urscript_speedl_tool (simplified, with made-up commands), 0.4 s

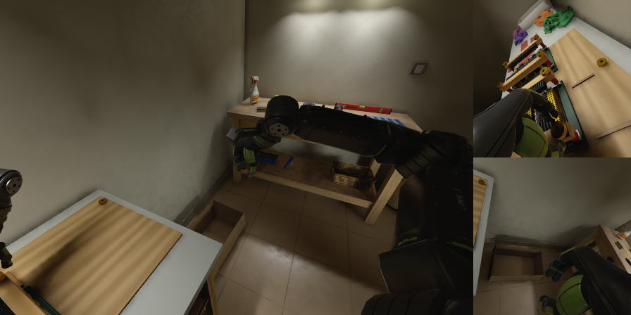R 26 326 436, 0 100 -1, -50 1 87, 30, tips 15 24 124, 24 69 125, 6 69 125, -10 40 66, -21 39 59. L -566 454 204, 1 100 0, 30 0 95, 37, tips 14 -21 124, 24 -73 125, 6 -73 125, -10 -40 66, -21 -39 59. Base. Camera 587, 0 54 84, 100 0 0

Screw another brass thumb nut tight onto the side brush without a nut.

right: speedl(in_tool([0.002, -0.002, -0.001, 0.00, 0.00, 0.00]), a=5)
right: rq_move(175)
right: set_thumb([0.000, 0.000, 0.000])
right: set_index([0.000, 0.000, 0.000])
right: set_middle([0.000, 0.000, 0.000])
right: set_ring([0.000, 0.000, 0.000])
right: set_little([0.000, 0.000, 0.000])
left: speedl(in_tool([-0.001, -0.003, 0.018, 0.00, 0.00, 0.00]), a=5)
left: rq_move(155)
left: set_thumb([0.000, 0.000, 0.000])
left: set_index([0.000, 0.000, 0.000])
left: set_middle([0.000, 0.000, 0.000])
left: set_ring([0.000, 0.000, 0.000])
left: set_little([0.000, 0.000, 0.000])
set_base([0.000, 0.000, 0.000])
